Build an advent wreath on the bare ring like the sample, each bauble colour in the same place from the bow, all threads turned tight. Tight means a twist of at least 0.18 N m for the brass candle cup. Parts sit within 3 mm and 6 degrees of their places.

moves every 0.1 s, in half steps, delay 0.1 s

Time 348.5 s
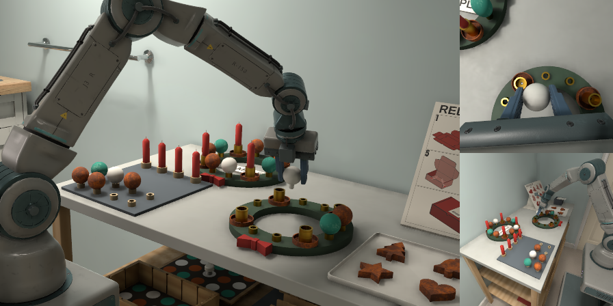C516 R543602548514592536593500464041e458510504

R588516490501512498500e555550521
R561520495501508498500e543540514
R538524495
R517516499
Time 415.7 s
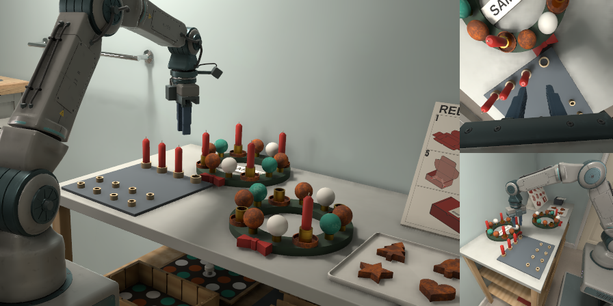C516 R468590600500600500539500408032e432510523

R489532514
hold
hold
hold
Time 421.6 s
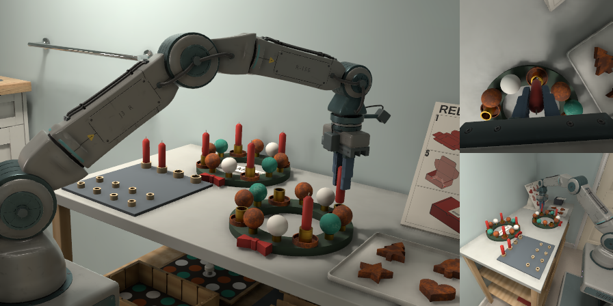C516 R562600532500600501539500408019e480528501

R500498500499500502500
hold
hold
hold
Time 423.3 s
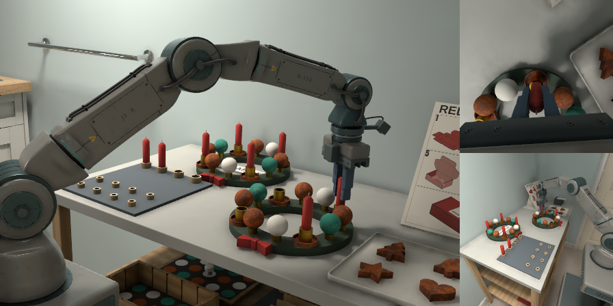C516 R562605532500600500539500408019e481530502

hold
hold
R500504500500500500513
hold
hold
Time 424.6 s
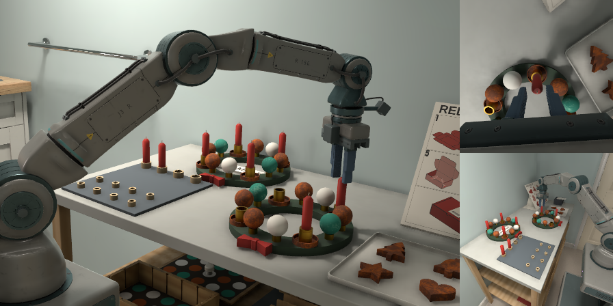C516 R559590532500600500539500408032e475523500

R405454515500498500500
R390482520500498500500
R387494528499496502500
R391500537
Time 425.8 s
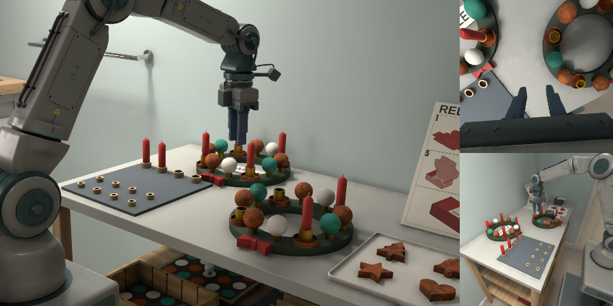C516 R500583562500600500543500410032e439500502

R422516584500496500500
R423516585
R423516585
R422516586502498501500
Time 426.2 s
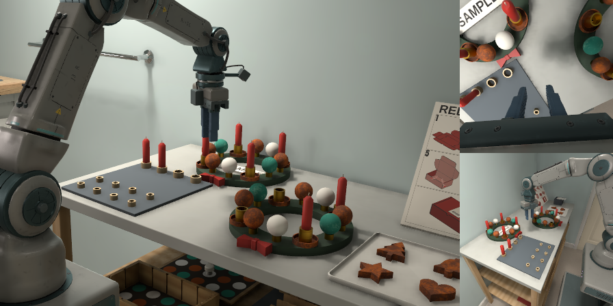C516 R484586579500600500545499411032e436503510

R423518585
R423516585500498500500
R423518585500496500500
R424518583
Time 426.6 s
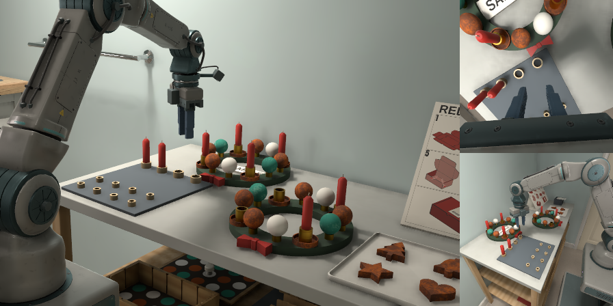C516 R468589596500600499546499411032e432508520

R433516576
R447518561
R465526539
R481524519502498501500
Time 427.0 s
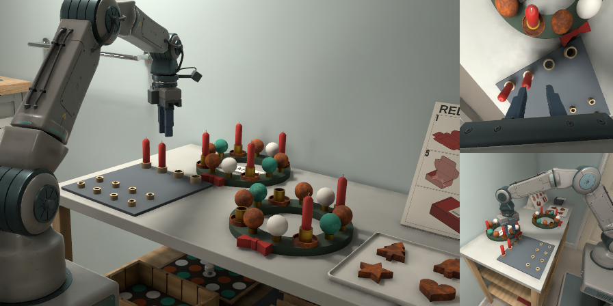C516 R455593610500600499547499412032e430514529

R493512508
hold
R500500500500500500500
hold
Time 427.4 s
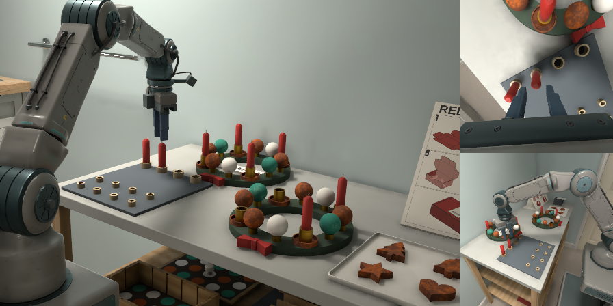C516 R454596612500600500548500412032e430515530

R502506501
R506516501500502500500
R506532501
R503544502
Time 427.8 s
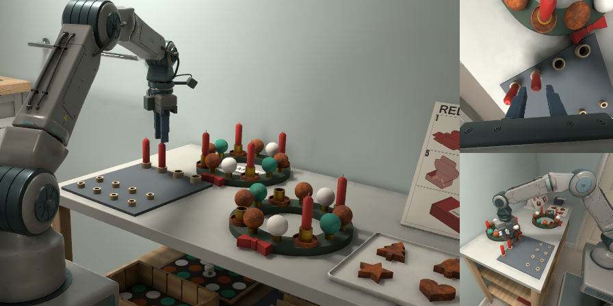C516 R454599612500600500547500412032e430516531

R500554500
R500558500
R500546500
R500528500
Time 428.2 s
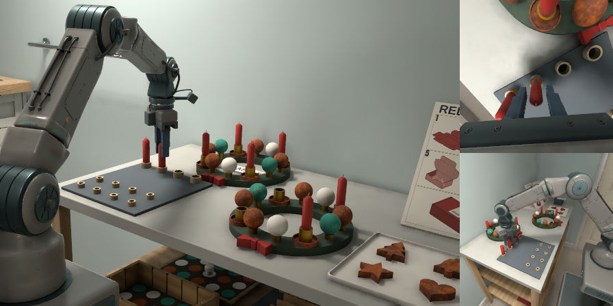C516 R454610612500600500547500412032e431519534

R500512500
hold
hold
R500498500500500500495
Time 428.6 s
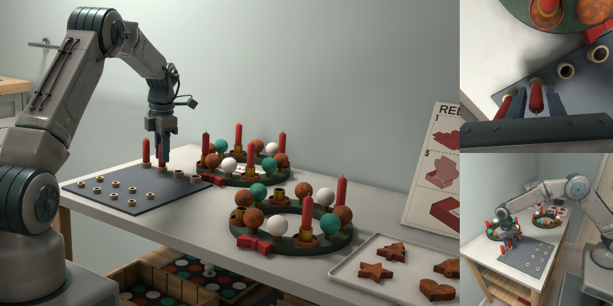C516 R454611612500600500547500412032e431519534

hold
R500500500500500500495
hold
R500500500500500500495
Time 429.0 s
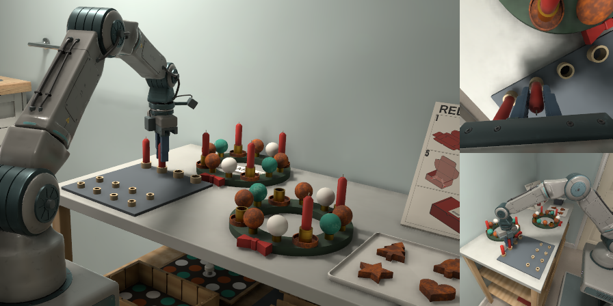C516 R454611612500600500547500412022e431519534

hold
R500500500500500500495
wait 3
R501482498
R501464498
R501448498
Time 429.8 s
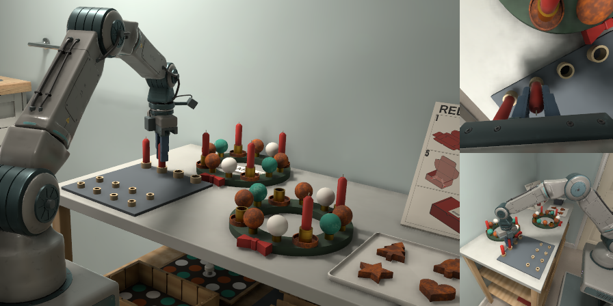C516 R455609612500600500547500412019e431518533

R503444495
R520442467
R538444437
R551452412500498500500
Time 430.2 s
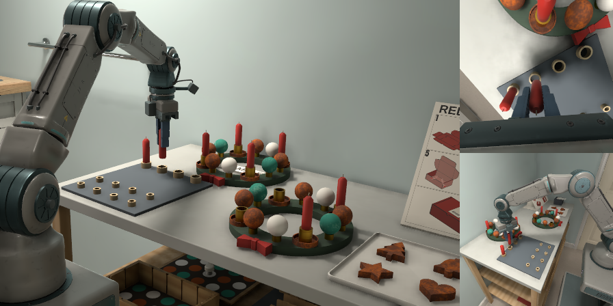C516 R457598608500600500547500412019e431512526

R554462406
R558470404
R559476402
R559482402
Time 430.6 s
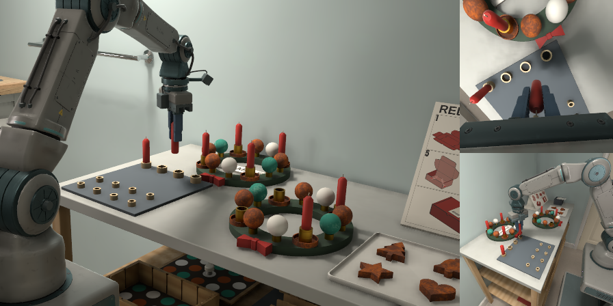C516 R468590589500600500548500412019e432503512

R559488402500498500500
R559494402
R560498401
R560502401
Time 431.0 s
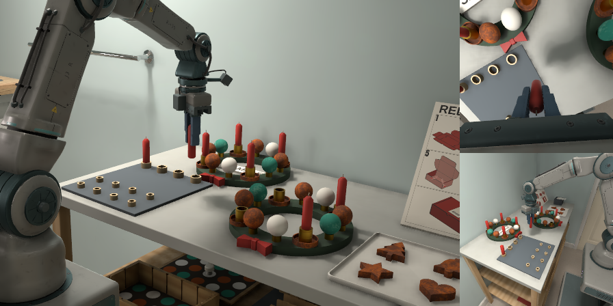C516 R480588569500600501549501413019e433498500

R560504401498498499500
R559508402
R559514402
R559518402
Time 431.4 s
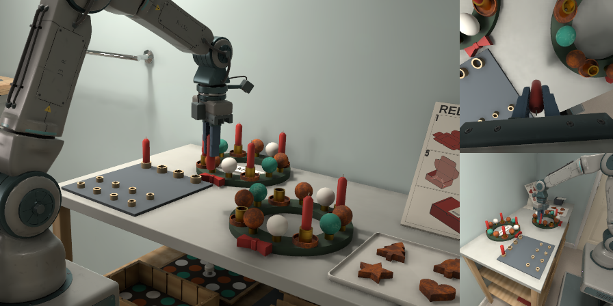C516 R492589549500600500550500413019e434496492

R558522404
R554524411500498500500
R547526421
R534528443
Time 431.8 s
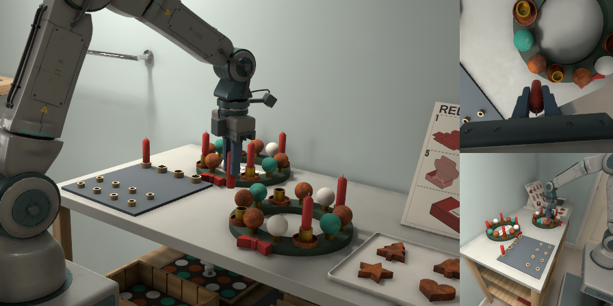C516 R504594530500600501550501413019e437496488

R520528467498500499500
R508518486
hold
R500500500
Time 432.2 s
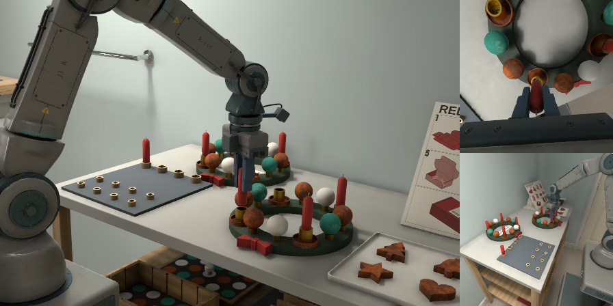C516 R508599524500600500550500414019e439496488

hold
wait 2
R498502499
R498506499
R499510497
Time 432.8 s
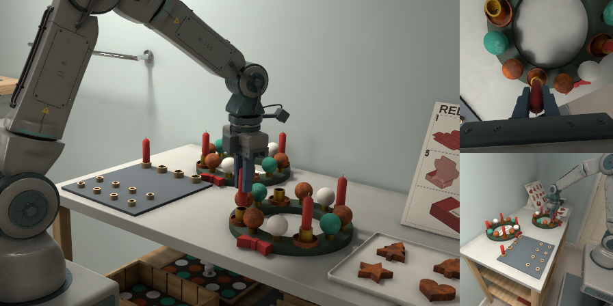C516 R508599524500600500550500414019e439496489

R500512500
R500512500
R500510500
R500510500
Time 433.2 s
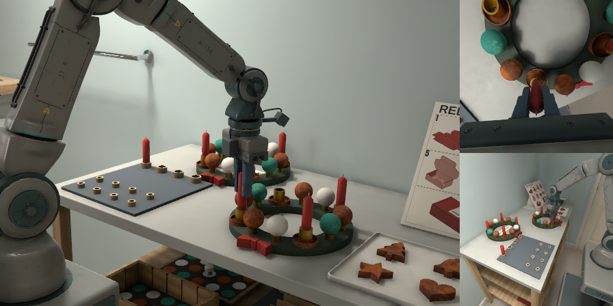C516 R508601524500600500550500414019e440497489

R500510500
R500512500
R500512500
R500510500
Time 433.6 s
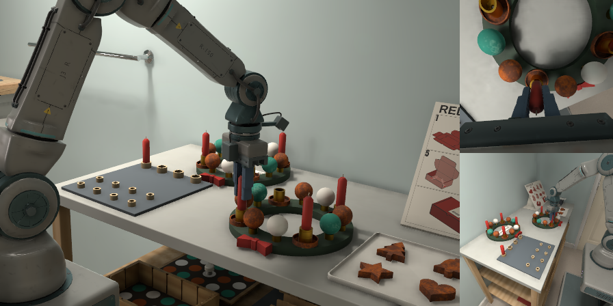C516 R508604524500600500550500414019e441497490

R500510500
R500508500
hold
hold
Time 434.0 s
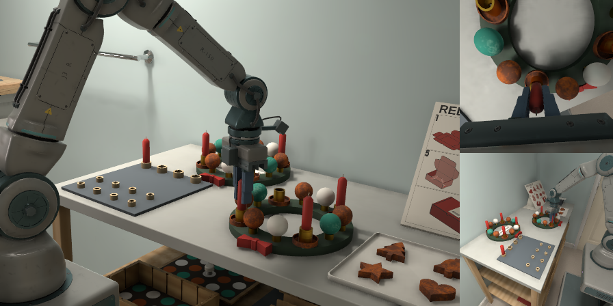C516 R508605524500600500550500414019e442498490

R500500500
hold
hold
hold
R500500500500500500513
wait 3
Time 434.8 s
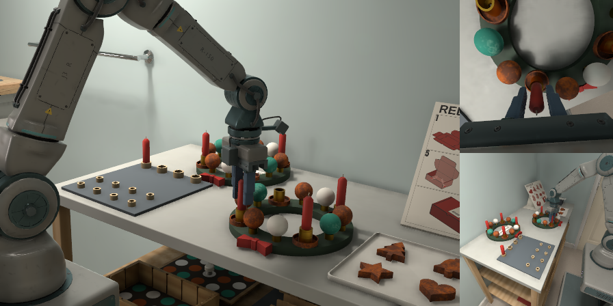C516 R508605524500600500550500414032e442498490

R500496500
R500484500
R498462499
R497430501
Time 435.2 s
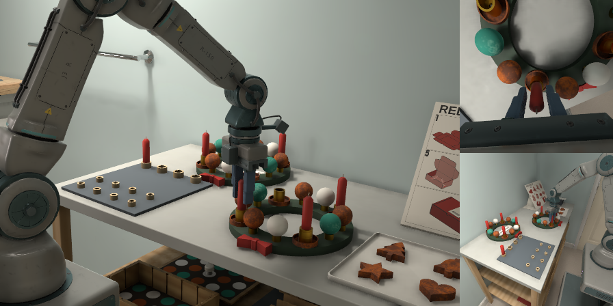C516 R508603524500600500550500414032e440497489

R494406506
R488392516500498500500
R479396532500496500500
R465410554
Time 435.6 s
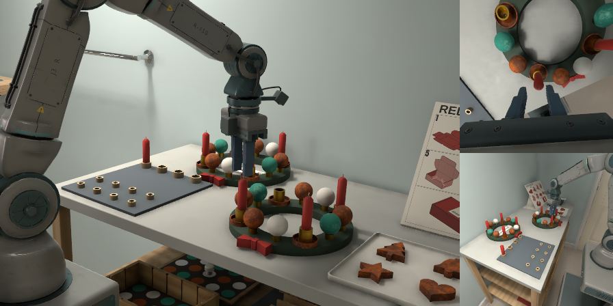C516 R506584526501600500551500414032e433494485

R451436573499496502500
R442464589499496502500
R436488595500496500500
R434498598500496500500
